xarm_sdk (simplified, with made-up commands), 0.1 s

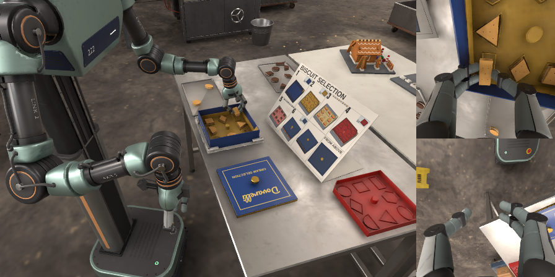R 402 -340 185, 0 0 -100, 0 100 0, 50, tips 0 -34 145, 12 33 146, -12 33 146. L 487 350 58, 17 15 -98, -89 -41 -21, 18, tips 0 17 145, 12 -18 147, -12 -18 146. Base. Camera 584 -742 822, -16 74 -65, 98 18 -4
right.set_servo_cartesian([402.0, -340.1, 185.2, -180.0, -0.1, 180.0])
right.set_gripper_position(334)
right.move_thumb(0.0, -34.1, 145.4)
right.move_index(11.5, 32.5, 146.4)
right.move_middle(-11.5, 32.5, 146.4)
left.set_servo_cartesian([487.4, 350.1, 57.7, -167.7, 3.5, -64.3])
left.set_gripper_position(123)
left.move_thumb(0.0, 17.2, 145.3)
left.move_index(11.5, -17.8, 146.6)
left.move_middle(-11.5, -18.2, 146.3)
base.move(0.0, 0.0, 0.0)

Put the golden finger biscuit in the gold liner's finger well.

right.set_servo_cartesian([402.0, -340.0, 185.2, -180.0, -0.1, 180.0])
right.set_gripper_position(333)
right.move_thumb(0.0, -33.8, 145.1)
right.move_index(11.5, 32.8, 146.4)
right.move_middle(-11.5, 32.8, 146.4)
left.set_servo_cartesian([486.2, 350.2, 53.8, -167.6, 3.4, -64.2])
left.set_gripper_position(25)
left.move_thumb(0.0, 11.9, 143.0)
left.move_index(11.5, -13.5, 145.3)
left.move_middle(-11.5, -14.7, 145.2)
